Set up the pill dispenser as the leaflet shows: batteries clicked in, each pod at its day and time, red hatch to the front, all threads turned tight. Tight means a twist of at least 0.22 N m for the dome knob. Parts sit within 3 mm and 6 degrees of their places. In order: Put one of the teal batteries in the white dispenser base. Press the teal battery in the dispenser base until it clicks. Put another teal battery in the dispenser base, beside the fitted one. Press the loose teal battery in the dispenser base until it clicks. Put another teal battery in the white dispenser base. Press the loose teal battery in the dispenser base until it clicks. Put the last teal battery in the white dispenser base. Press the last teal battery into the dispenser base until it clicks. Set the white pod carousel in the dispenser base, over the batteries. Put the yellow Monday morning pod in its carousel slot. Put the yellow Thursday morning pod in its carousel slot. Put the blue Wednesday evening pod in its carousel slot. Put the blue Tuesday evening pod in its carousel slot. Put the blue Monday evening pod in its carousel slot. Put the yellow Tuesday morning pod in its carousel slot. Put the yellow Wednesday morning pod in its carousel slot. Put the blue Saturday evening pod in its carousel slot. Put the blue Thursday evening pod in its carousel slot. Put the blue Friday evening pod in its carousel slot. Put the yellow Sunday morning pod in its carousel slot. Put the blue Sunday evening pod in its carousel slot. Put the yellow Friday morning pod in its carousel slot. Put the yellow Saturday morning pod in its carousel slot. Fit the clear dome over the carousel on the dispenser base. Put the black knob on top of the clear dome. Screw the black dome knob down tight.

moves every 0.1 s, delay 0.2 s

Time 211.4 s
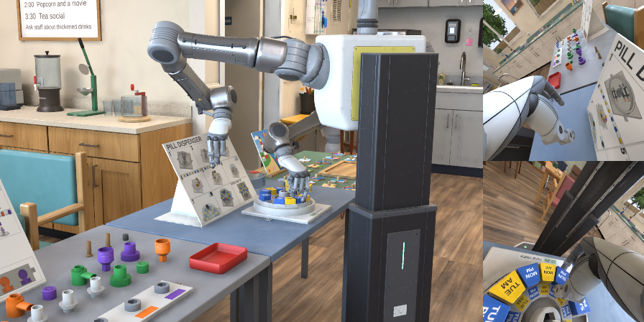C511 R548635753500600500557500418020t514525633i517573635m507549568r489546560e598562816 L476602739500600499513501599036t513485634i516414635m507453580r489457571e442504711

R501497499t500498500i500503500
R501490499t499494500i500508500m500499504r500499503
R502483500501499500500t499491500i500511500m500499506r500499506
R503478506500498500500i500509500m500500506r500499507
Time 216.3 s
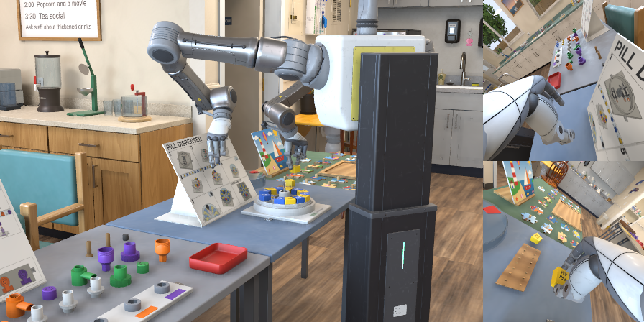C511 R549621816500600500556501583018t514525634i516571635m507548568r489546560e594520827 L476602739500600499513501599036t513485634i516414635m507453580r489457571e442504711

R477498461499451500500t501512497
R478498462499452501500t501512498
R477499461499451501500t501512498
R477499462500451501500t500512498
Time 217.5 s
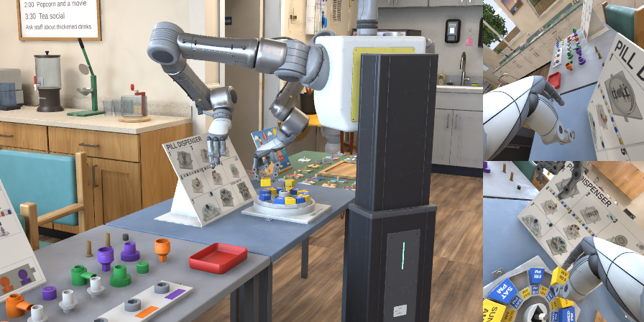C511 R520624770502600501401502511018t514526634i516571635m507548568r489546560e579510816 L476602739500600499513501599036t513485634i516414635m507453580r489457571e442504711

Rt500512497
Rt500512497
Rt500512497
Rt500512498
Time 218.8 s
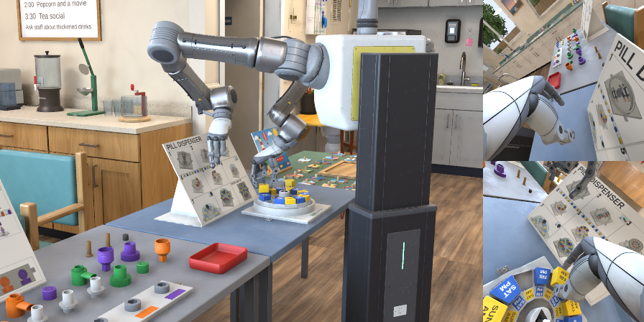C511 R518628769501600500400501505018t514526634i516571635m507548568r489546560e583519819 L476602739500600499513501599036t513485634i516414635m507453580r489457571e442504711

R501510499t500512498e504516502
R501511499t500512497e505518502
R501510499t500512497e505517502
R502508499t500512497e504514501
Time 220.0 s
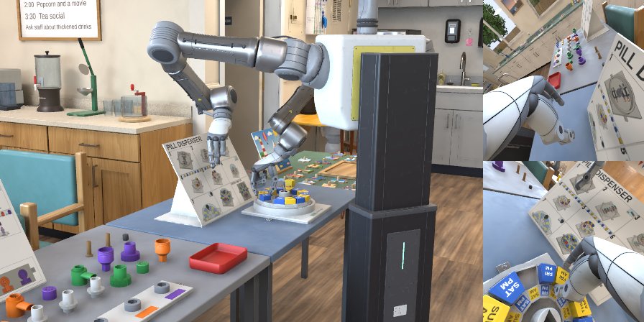C511 R518635768499600500400499506018t514525634i516571635m507548568r489546560e585529820 L476602739500600499513501599036t513485634i516414635m507453580r489457571e442504712

Rt499512497
Rt499509498i501492498
Rt500503500i501497500
R501499499500501499500t500499500i500501500
hold
R501499499500499500500i500501500
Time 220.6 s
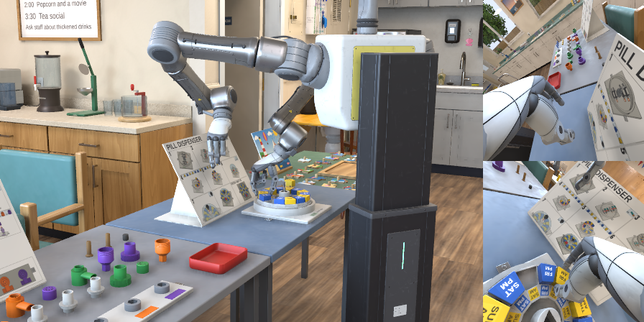C511 R518635768500600500400500506019t514525634i516572635m507548568r489546560e585529819 L476602739500600499513501599036t513485634i516414635m507453580r489457571e442504712

Rt500499500i500501500
R502497500t500497500i500503500
R502492500t499493500i500508500m500499504r500499503
R501485500t499491500i500511500m500498507r500499506
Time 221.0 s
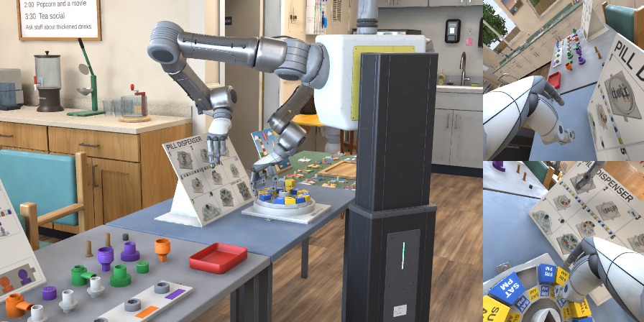C511 R518635768500600500400500506022t514523634i516574635m507548568r489546560e585528819 L476602739500600499513501599036t513485634i516414635m507453580r489457571e442504712

R501475499500501500500t499494500i500510500m500498508r500499506
R504464500500502500500t500498500m500500507r500499506
R514456505500510500500m500501505r500499505
R526453509500519500500m500501504r500499505
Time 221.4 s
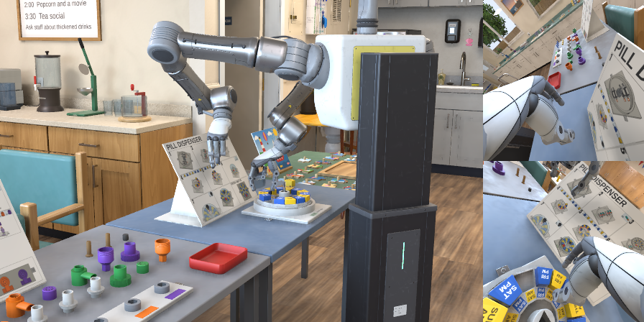C511 R518629768500600500400500506034t513515634i516584635m507546574r489545565e585523820 L476602739500600499513501599036t513485634i516414635m507453580r489457571e442504712

R540454514500531499500r500499503
R551457519500541499500
R557465521500546499500
R559474522501547499500
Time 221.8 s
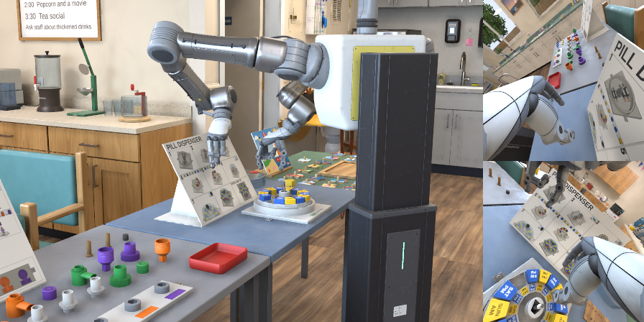C511 R530608773500600499408500540035t513516634i516586635m507547580r489544571e595512828 L476602739500600499513501599036t513485634i516414635m507453580r489457571e442504712

R559486522501547499500
R558496522501547498500e507509505
R555504520501545498500e499494499 Le500501501
R550507518501540498500e493483495
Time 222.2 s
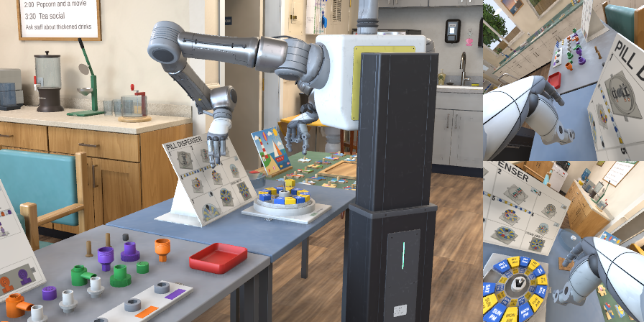C511 R555598783499600498454501589035t513516634i516586635m507547580r489543571e602515832 L476602739500600499513500599036t513485634i516414635m507453580r489457571e442504711

R535508512501528498500e493482496
R521507508501517498500e493488495
R510505503e494493496
hold
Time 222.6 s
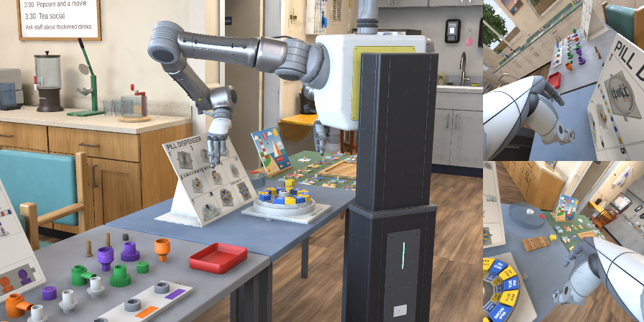C511 R571601789499600499499501600035t513516634i516586635m507547580r489543571e601510831 L476602739500600499513501599036t513485634i516414635m507453580r489457571e442504711

hold
hold
B500500501
B500498507
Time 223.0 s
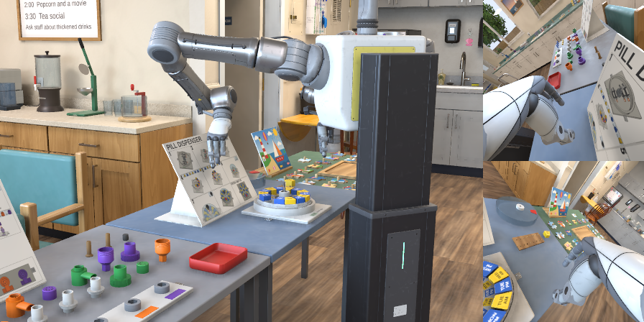C511 R573602790500600500506500600035t513516634i516586635m507547580r489543571e599508830 L476602739500600499513501599036t513485634i516414635m507453580r489457571e442504711

B500496515
B500494524
B500492532
B500490540
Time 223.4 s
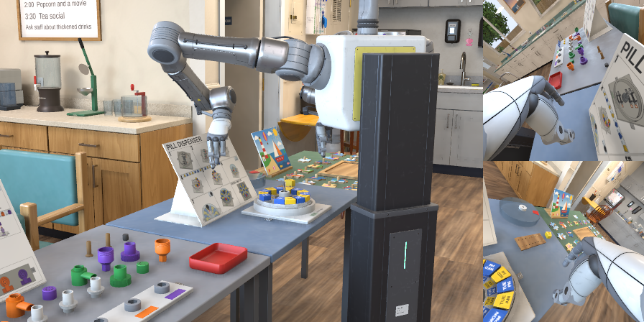C511 R572602790500600500503500600035t513516634i516586635m507547580r489543571e597508830 L476602736500600499510501599036t513485634i516414635m507453580r489457571e443504708

B501488547
B501487553
B501485560
B501484566
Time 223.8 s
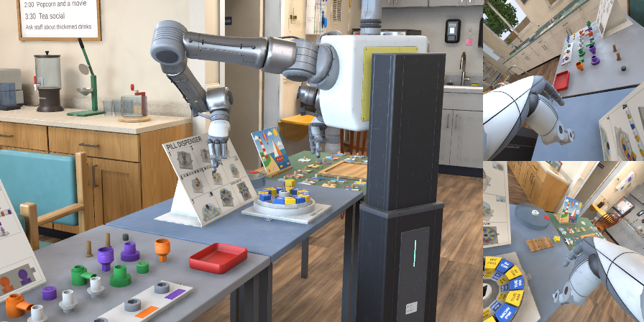C511 R564602787500600500488500599035t513516634i516586635m507547580r489543571e582508831 L477602720500600500496501600036t513485634i516414635m507453580r489457571e449504686

B501483571
B501482575
B501480578
B501480581
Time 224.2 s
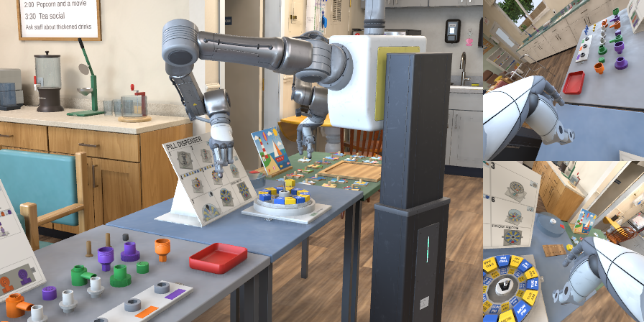C511 R554602781500600500468500595035t513516634i516586635m507547580r489543571e563508828 L483602698500600500475500597036t513485634i516414635m507453580r489457571e461504659

B501479584
B501479585
B501479585
B502480584
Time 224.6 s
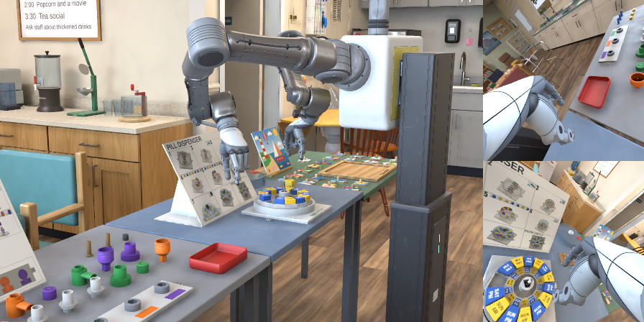C511 R545602773500600500448500586035t513516634i516586635m507547580r489543571e546508822 L493602677500600500455500589036t513485634i516414635m507453580r489457571e478504638

B502479583
B501480580
B501481577
B501482573
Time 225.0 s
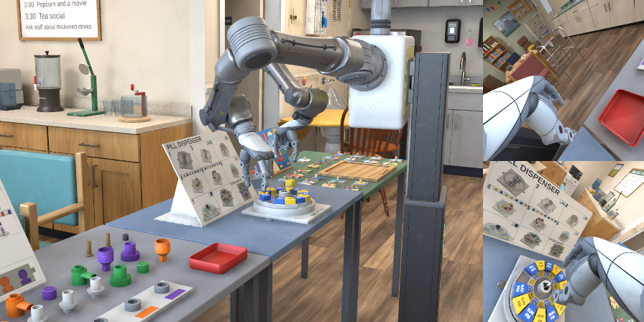C511 R537602762500600500429500570035t513516634i516586635m507547580r489543571e526508809 L510602655501600500434500575036t513485634i516414635m507453580r489457571e505504614

B501483569
B501485563
B501486558
B500487551
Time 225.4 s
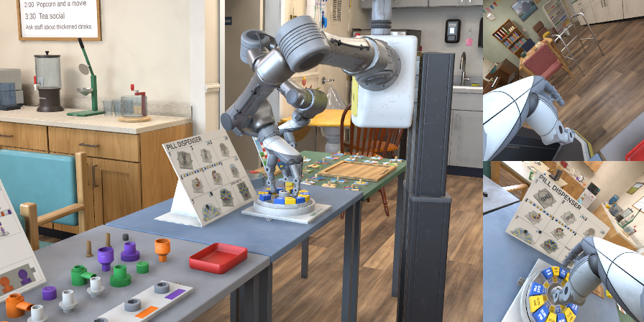C511 R532602750500600500415500553035t513516634i516586635m507547580r489543571e511508794 L529602641500600500420500560036t513485634i516414635m507453580r489457571e534504599

B500489544
B500491536
B500493528
B500495521
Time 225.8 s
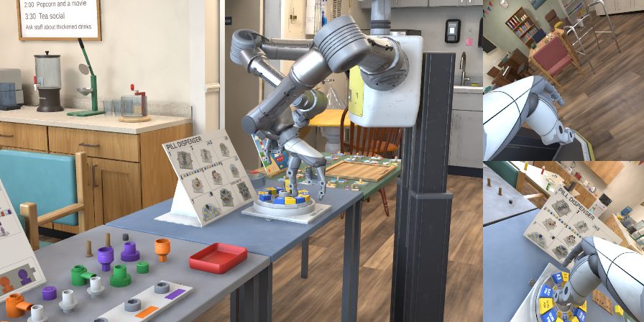C511 R531602742500600500409500541035t513516634i516586635m507547580r489543571e503508782 L543602634500600500412500548036t513485634i516414635m507453580r489457571e556504592

B500497512
hold
hold
R502496506500504500500t500499500
